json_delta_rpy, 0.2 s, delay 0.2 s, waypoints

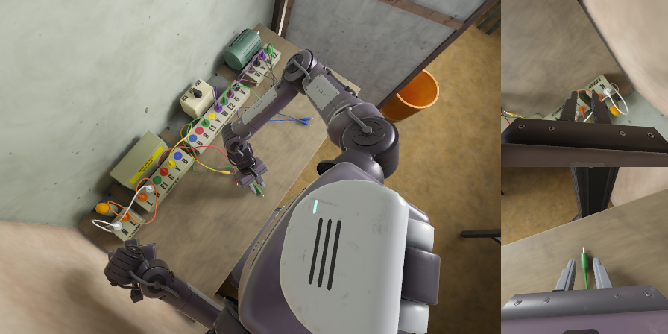R 231 -149 856, -49 13 -86, 26 97 -1, 30. L 386 249 1050, 21 0 -98, 68 71 15, 24. Base. Camera 173 60 1939, 11 -23 -97, -80 -59 5

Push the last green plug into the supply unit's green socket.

{"right": {"position": {"x": -5.2, "y": 2.1, "z": -18.3}, "rotation": {"roll": 0.1, "pitch": -0.8, "yaw": 0.5}}, "left": {"position": {"x": 0.0, "y": -0.1, "z": 0.0}, "rotation": {"roll": 0.1, "pitch": -0.2, "yaw": 0.1}}, "base": {"forward": 0.0, "left": -0.6, "turn_left": 0.0}}
